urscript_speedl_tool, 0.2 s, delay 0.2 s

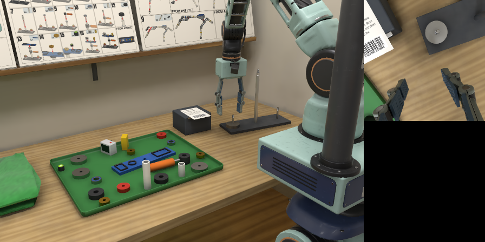R 164 443 1255, -1 100 1, 96 0 29, 66. Base. Camera 568, -1 36 93, 100 2 0

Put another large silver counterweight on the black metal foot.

speedl(in_tool([-0.152, -0.181, 0.004, -0.01, 0.00, 0.16]), a=5)
rq_move(132)
set_base([0.000, 0.000, 0.00])
